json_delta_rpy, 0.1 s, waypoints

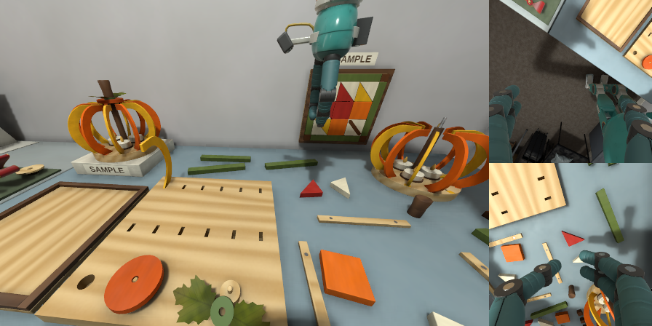R 411 -300 169, -1 -8 -100, 73 -68 5, 23, tips 0 -21 145, 12 20 146, -12 20 147. L 299 371 316, 0 0 -100, 0 -100 0, 126, tips 0 75 145, 12 -74 147, -12 -74 147. Base. Head -25 29. Camera 190 -39 235, 79 -37 -48, -43 -90 0

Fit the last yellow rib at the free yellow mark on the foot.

{"right": {"position": {"x": 34.5, "y": 74.2, "z": 1.5}, "rotation": {"roll": 0.2, "pitch": 0.0, "yaw": 25.6}, "grip": 0.18, "thumb": {"thumb_x": 0.0, "thumb_y": -0.2, "thumb_z": -0.1}, "index": {"index_x": 0.0, "index_y": -0.2, "index_z": 0.0}, "middle": {"middle_x": 0.0, "middle_y": 0.1, "middle_z": -0.1}}, "left": {"position": {"x": 0.1, "y": -0.2, "z": 0.3}, "rotation": {"roll": 0.0, "pitch": 0.2, "yaw": -0.1}}, "base": {"forward": -0.1, "left": 0.0, "turn_left": 0.0}, "head": {"pan": -0.4, "tilt": 0.0}}
